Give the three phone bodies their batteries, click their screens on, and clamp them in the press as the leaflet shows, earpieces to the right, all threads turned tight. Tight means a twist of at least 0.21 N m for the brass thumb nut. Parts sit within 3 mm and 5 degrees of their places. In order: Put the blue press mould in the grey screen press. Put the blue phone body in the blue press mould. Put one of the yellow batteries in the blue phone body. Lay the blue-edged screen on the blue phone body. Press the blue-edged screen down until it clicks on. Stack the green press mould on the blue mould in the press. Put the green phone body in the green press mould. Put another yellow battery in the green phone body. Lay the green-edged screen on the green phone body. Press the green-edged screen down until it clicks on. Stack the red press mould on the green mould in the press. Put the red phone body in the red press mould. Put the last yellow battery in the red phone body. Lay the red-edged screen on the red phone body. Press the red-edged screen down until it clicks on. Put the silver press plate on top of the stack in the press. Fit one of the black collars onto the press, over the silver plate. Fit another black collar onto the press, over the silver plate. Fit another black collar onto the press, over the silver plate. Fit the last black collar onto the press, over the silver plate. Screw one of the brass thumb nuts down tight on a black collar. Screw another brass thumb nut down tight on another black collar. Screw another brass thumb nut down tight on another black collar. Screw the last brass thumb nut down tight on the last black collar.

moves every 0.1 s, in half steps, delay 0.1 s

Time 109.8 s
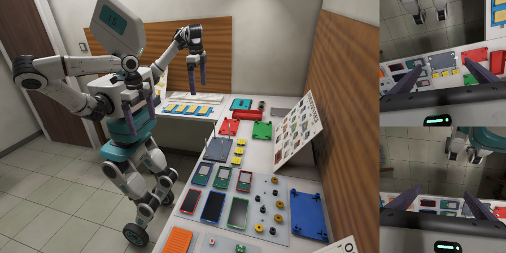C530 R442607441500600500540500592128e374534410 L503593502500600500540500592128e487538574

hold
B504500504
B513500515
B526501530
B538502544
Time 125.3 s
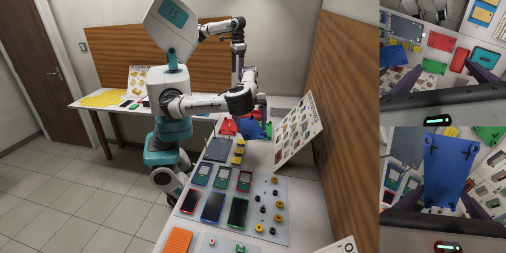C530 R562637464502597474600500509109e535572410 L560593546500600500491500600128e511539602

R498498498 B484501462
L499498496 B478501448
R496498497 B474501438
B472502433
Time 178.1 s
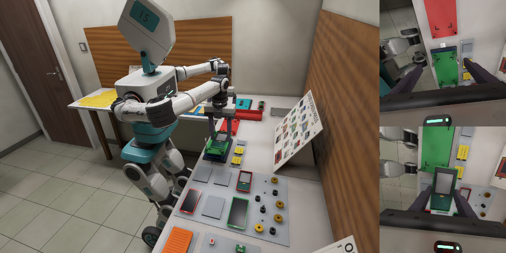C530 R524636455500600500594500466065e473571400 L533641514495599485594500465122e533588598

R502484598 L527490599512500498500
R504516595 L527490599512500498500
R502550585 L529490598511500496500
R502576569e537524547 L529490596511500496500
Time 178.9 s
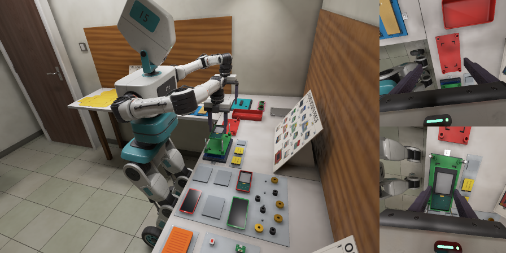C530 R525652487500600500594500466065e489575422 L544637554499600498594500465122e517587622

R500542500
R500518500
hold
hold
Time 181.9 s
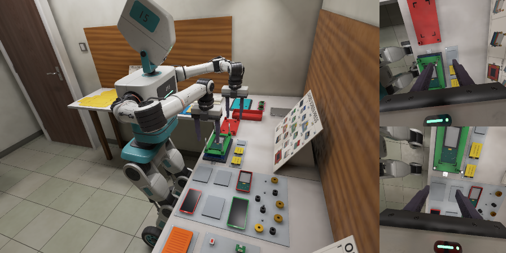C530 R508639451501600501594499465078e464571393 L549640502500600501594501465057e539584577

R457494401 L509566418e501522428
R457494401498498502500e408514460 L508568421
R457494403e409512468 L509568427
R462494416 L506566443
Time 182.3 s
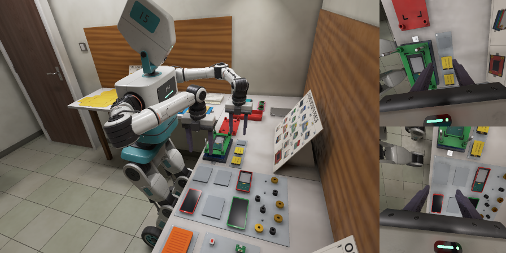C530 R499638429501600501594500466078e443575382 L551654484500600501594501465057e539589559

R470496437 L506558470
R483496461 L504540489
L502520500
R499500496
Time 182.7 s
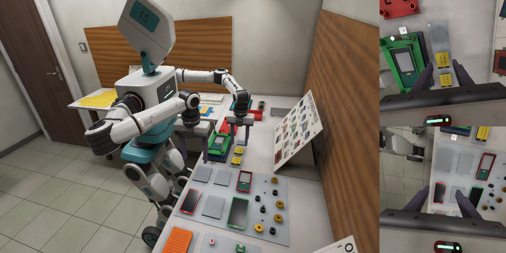C530 R493637417500600501594500466078e430579378 L551665478500600501594500465057e538595551

hold
hold
L500514498
L500528498
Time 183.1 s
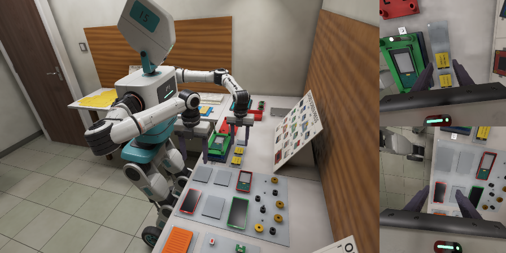C530 R493637417500600500594500466078e430579378 L552665478500600500594500465057e538595552

L500536498
L500534498
L500532500
L500528500
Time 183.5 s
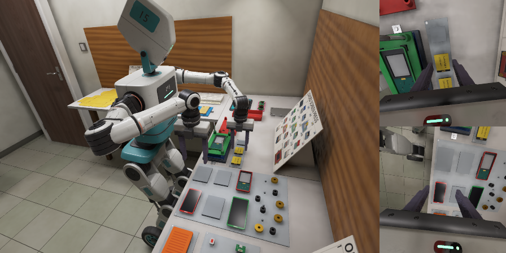C530 R493637417500600500594500466078e430579378 L551673477500600500594500465057e538599551

L500516500
hold
hold
L500500500500500500471
hold
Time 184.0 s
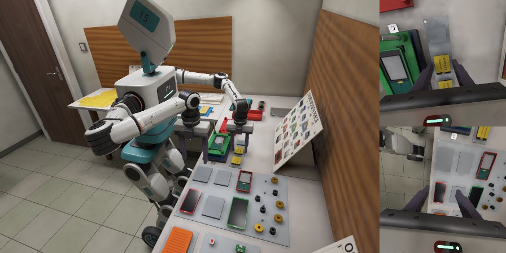C530 R493637417500600500594500466078e430579378 L551676477500600500594500465057e537601551

hold
hold
hold
hold
L500496500
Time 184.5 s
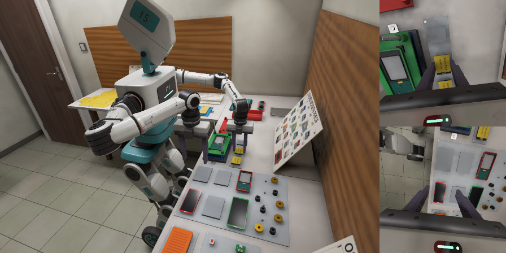C530 R493637417500600500594500466078e430579378 L551676477500600500594500465043e537601551

L498478500
L497456503
L486440509
L473434518
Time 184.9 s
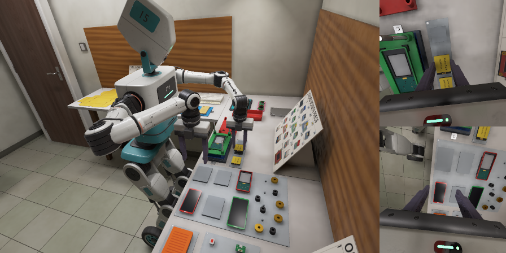C530 R494637417500600500594500466078e430579378 L551671478500600500594500465043e538599551

L453448530
L435464540e507478542
L426476544
L428484544
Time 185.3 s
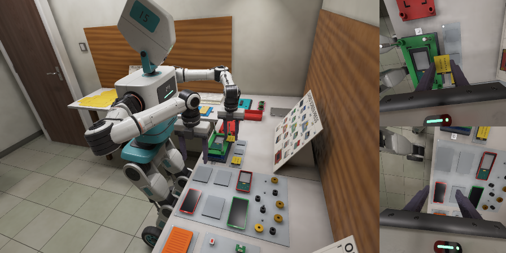C530 R494637417500600500594500466078e430579378 L541660484501600500594499465043e539593559

L440494537
L455504528
L472518514
L489528506
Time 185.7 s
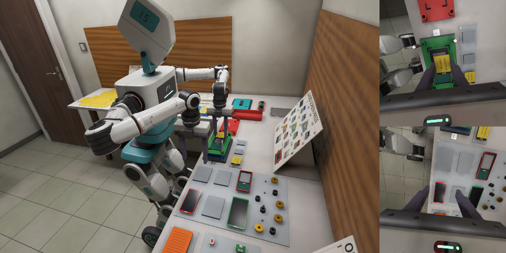C530 R493637417500600500594500466078e430579378 L528658492501600500594499465043e540593566

L497522503
hold
hold
hold
L500506500
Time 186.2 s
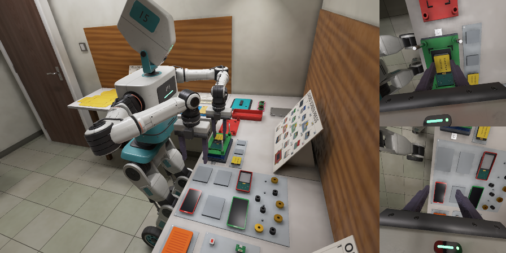C530 R493637417500600500594500466078e430579378 L527662492500600500594500465043e540595566

L500512500
L500514500
L500512500
L500508500
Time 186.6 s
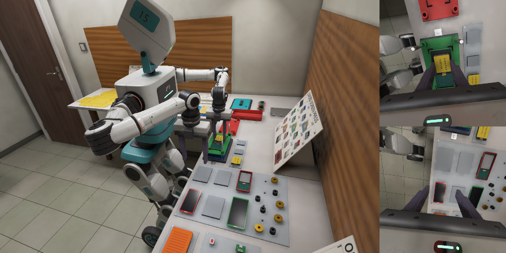C530 R493637417500600500594500466078e430579378 L527664493500600500594500465043e540596566

L500504500500500500510
L500502500500500500509
hold
hold
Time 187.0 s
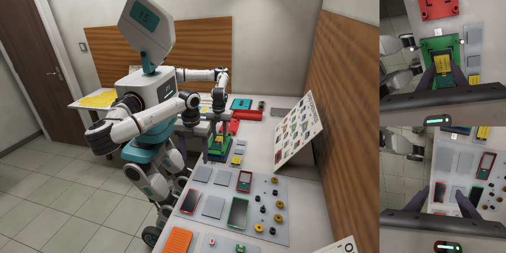C530 R493637417500600500594500466078e430579378 L527665492500600500594500465043e539596566

L500500500
L500496500
L500490500500500500468
hold
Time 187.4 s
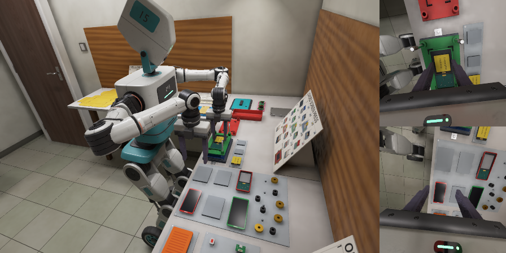C530 R493637417500600500594500466078e430579378 L527664492500600500594500465041e539596566

L500496500
hold
L500500500
L500506500
L500510500
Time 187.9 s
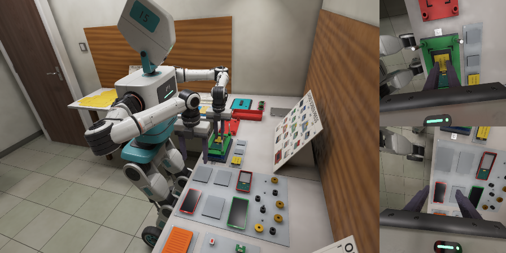C530 R493637417500600500594500466078e430579378 L527663492500600500594500465020e540596566

L500510500
L500508500
hold
L500504500
hold
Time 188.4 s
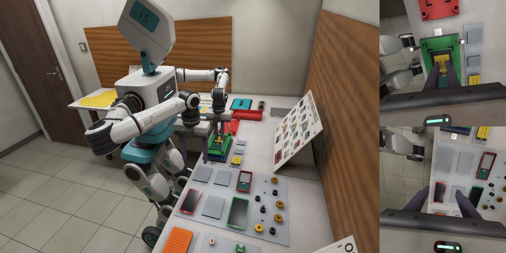C530 R493637417500600500594500466078e430579378 L527665492500600500594500465020e539597567

hold
R513508483500500500503 L500476500e500484502
R527518462 L500446502e503466503
R537526445 L506420511498500500500e501456514
R545530433 L510412527498500502540e499458535
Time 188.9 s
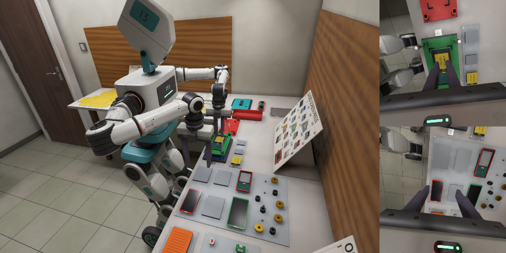C530 R497640411500600500594500466081e430579378 L527658493500600500594500465020e540593567

R550530428 L523420550495500503540
R550536426 L532448575493500504540
R552534426 L539476590491498504540
R552532426 L541500596489498504540
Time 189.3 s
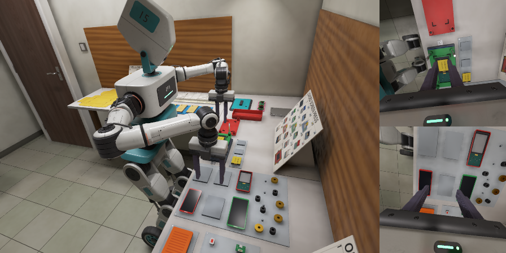C530 R508647396499600501594501466081e434582378 L533643506498600495594500465039e538587580

R552534426 L538522594489500504540
R552534426e543504511 L537538590489500504540
R552534428498502498500 L536554582489498504540
R549530432 L535566576491498504540
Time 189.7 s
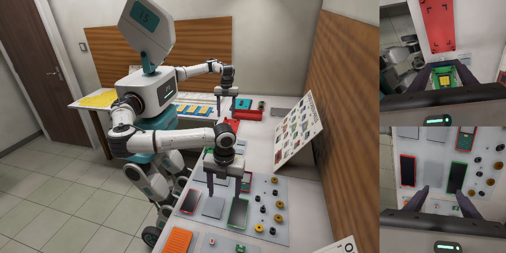C530 R518653382499600501594501466081e443584380 L540647523495599486594500466070e530592606

R537524445 L532570573491498504530
R527516462 L531568569491498504500
R514508481 L524556556492500502500e462502541
L517540539494500501500e473500526
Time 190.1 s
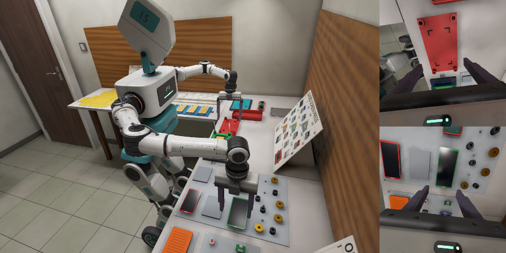C530 R526659369499600500594501465081e453586384 L548663541492597478595500467122e518597621

L510518520
hold
hold
hold
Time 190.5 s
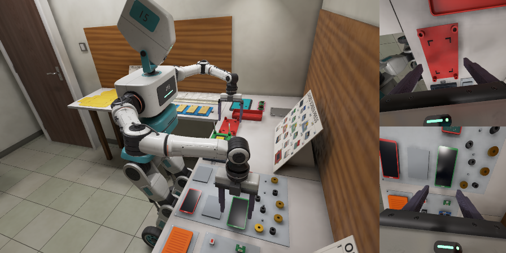C530 R526659369500600500594500465081e453586384 L550667545491597476594500467122e514597624

hold
hold
R502526500
R502552500
R500562502
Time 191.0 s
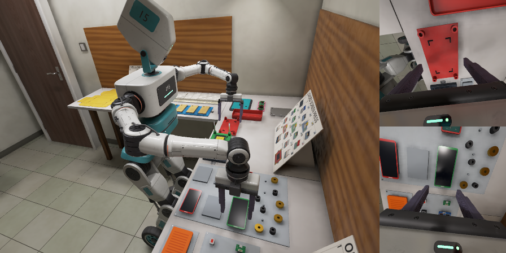C530 R526661369500600500594500465081e453587384 L549667545492597476595500467122e514597624

R500556502500498500500
R500550500
R500542498
R500524500
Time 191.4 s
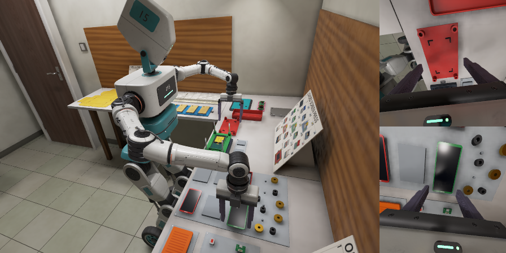C530 R527673369500600500594500466081e455592384 L549667545492597476595500467122e514597624

hold
R500500500
hold
hold
hold
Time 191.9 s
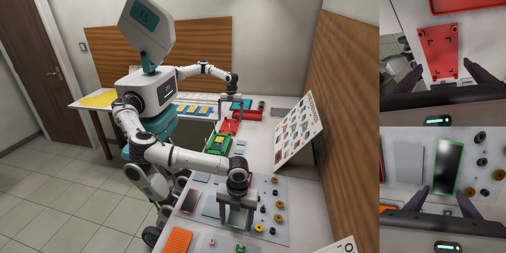C530 R527676369500600500594500466081e455593385 L549667545492597476595500467122e514597624

R500500500500500500470
hold
hold
hold
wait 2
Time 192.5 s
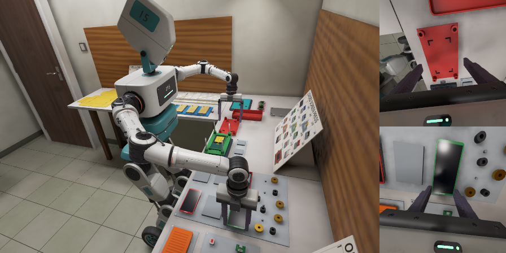C530 R527676369500600500594500466065e455593384 L549667545492597476595500467122e514597624

R500486502
R499460506
R499444523
R496444548
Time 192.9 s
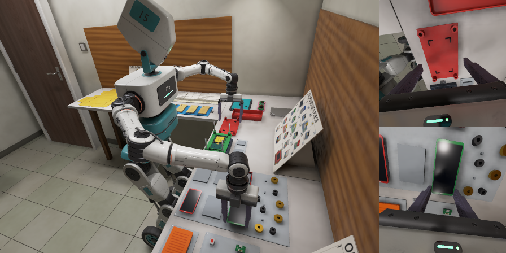C530 R527673370500600500594500466065e454592384 L550667545492597476595500467122e514597624

R495450573
R495452591
R492454600
R493454602e501472504
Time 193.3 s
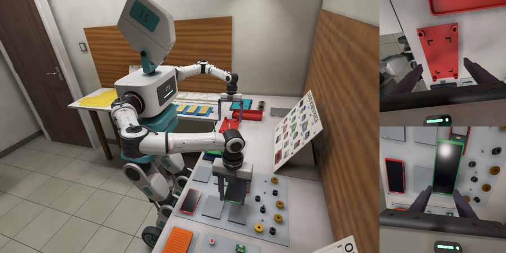C530 R525660387500600499594499466065e451587383 L549667545492597476595500467122e514597624

R493454602
R493454602502502502500
R493454602
R493454602
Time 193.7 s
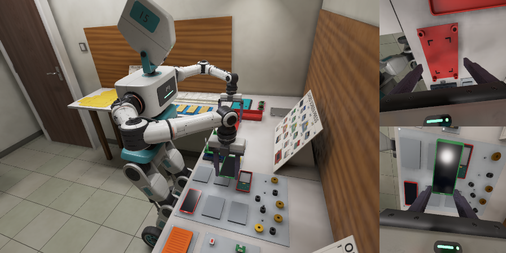C530 R524651406500600499594500465065e452581384 L549667545492597476595500467122e514598624

R495456601
R493460604
R494468606e539470531
R492478608
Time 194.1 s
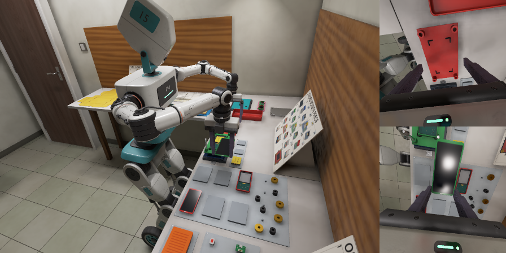C530 R522641431500600500594500465065e459576389 L550667545492597476595500467122e514598624

R493486610
R495494610
R495502610
R492506608
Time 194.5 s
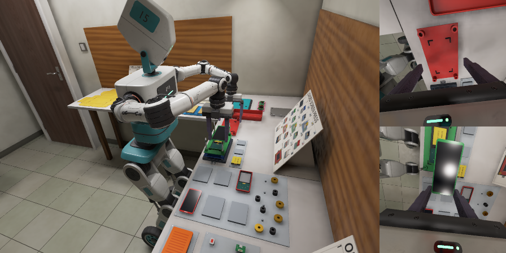C530 R521638455500600499594500465065e470571398 L549667545492597476595500467122e514598624

R493518591
R495536564
R498560537e523520520
R499582515
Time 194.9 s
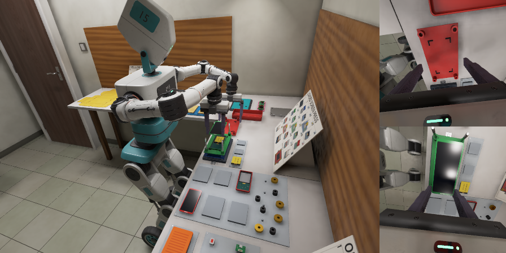C530 R520644473500600500594500465065e480572408 L549667545492597476595500467122e514598624

R501586504
R502572500
R500544500
R500518498
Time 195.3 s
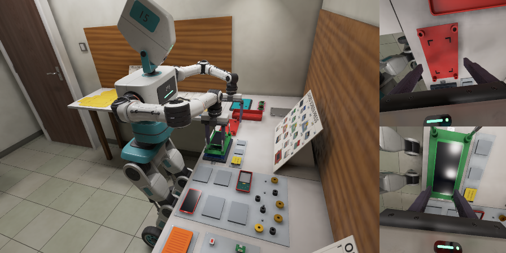C530 R520661474499600500594501465065e483579410 L550667545492597476595500467122e514598624

hold
hold
hold
R500504500
R500510500
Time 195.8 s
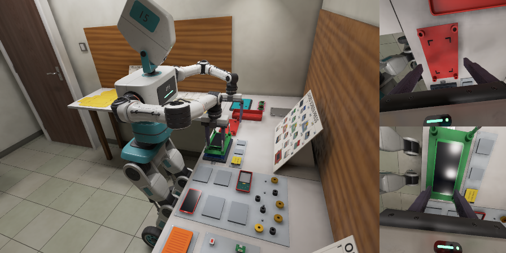C530 R520662474500600500594500465065e483580409 L549667545492597476595500467122e514598624

R500514500
R500512500
R500508500
hold
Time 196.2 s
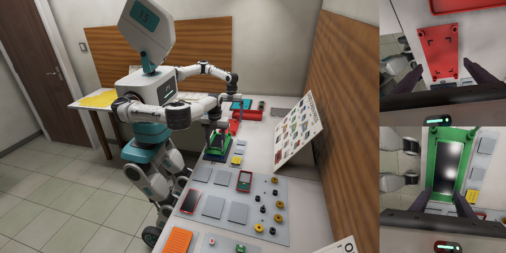C530 R520664474500600500594500465065e483582410 L549667545492597476595500467122e514598624

hold
R500500500500500500513
hold
hold
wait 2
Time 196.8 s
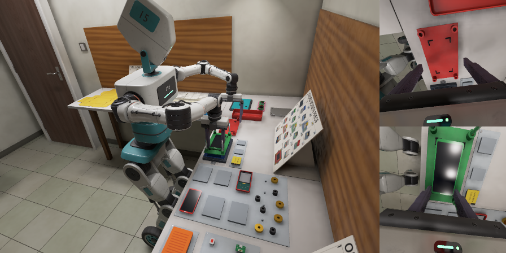C530 R520665474500600500594500465065e483582410 L549667545492597476595500467122e514598624

hold
R500496502
R501484506
R509482523500500500462
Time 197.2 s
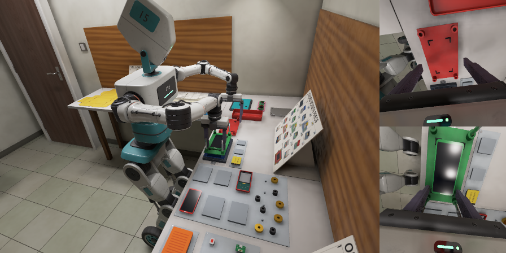C530 R520664474500600500594500465078e483582410 L549667545492597476595500467122e514598624

R518492547
R523500561
R522500557
R515500540
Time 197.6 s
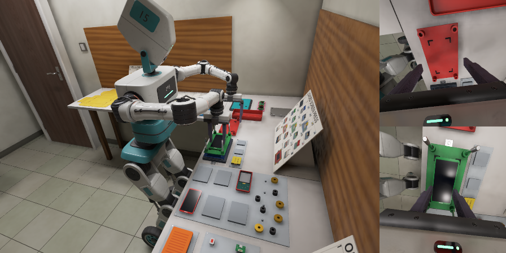C530 R523662484499600500594501465048e488581417 L550667545492597476595500467122e514598624

R506500517
R501500504
hold
R500500500500500500494
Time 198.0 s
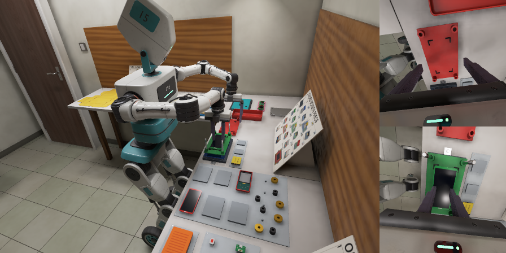C530 R525662487500600500594500465040e491582422 L549667545492597476595500467122e514598624

hold
hold
hold
hold
hold
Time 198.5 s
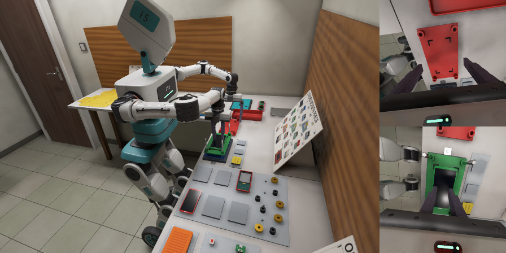C530 R525662487500600500594500465034e491582422 L549667545492597476595500467122e514598624

R500504500
R500510500
R500516500
R500518500
R500520500
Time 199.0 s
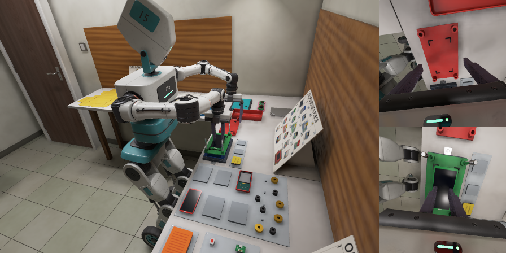C530 R525664487500600500594500465034e491583422 L549667545492597476595500467122e514598624

R500526500500500500500
R500528500
hold
hold
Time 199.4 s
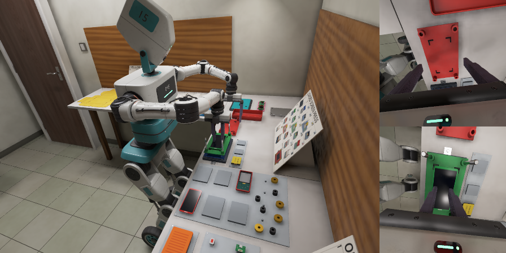C530 R525664487500600500594500465034e491583422 L549667545492597476595500467122e514598624

L502516500
L502530500
L502536500500502500500
L504534499
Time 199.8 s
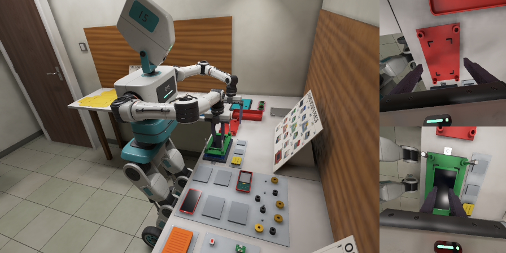C530 R525664488500600500594500465034e491583422 L549670545492597476595500467122e514599624

L502532502
L502528502
L502518500
hold
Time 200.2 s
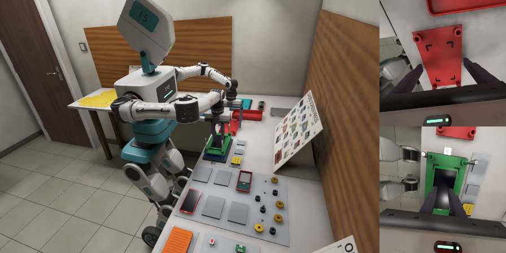C530 R525664488500600500594500465034e491583422 L549677545492597476594500466122e515600624

hold
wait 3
L504502499
L506502501
hold
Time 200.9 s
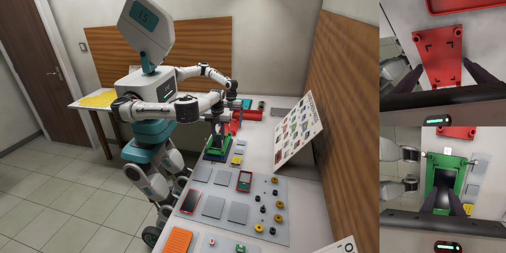C530 R525664488500600500594500465034e491583422 L549677545492597476594500467122e515601623

L502502500
hold
L502502500500500500473
hold
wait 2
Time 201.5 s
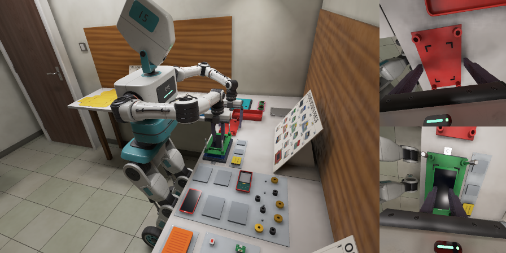C530 R525664488500600500594500465034e491583422 L550677545492597476594499466122e515601623

hold
hold
R500522500 L502498500
R500498500 L502476500
R502468498 L502448500
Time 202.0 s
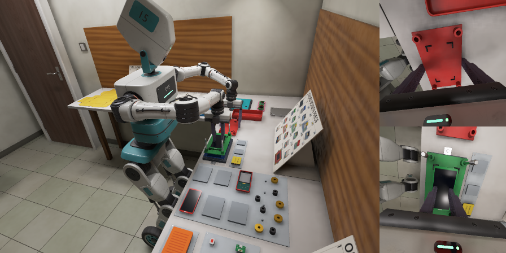C530 R525664488500600500594500465034e491583422 L549677545492597476594500467109e515601623

R504426491e487456488 L500420500
R506402478500500500539e482448483 L500402500
R513414454500500500500e475458470 L497396495e505468497
R524436430 L493400487
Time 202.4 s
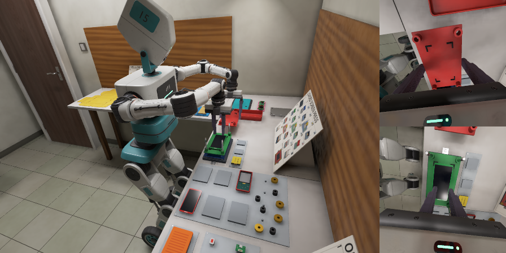C530 R526651485500600500594500465034e489576420 L550661545492597476594499467109e514597624

R530464408 L484412464
R533488397 L476430444
R535506394 L469456423
R533516397 L463476410
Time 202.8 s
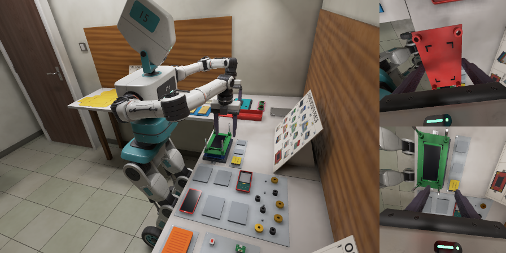C530 R532642467500600500594500465073e482573410 L547642538492597476594499467109e519592620

R534528399 L459490404498502502500e546488435
R532536399 L459496404
R532544401 L459498404
R531548406e488520482 L459498402
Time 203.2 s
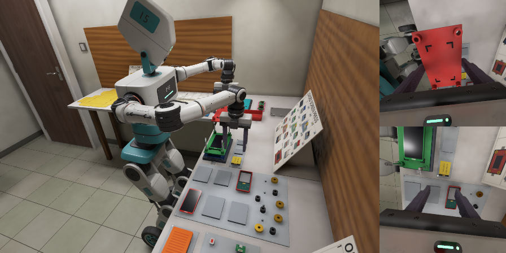C530 R540648442500600500594500465073e477578402 L537639515491597476594500466109e529589606

R529554414 L459498402500502500500
R527554425 L460500406
R516554450 L465504422
R507548474 L473508438
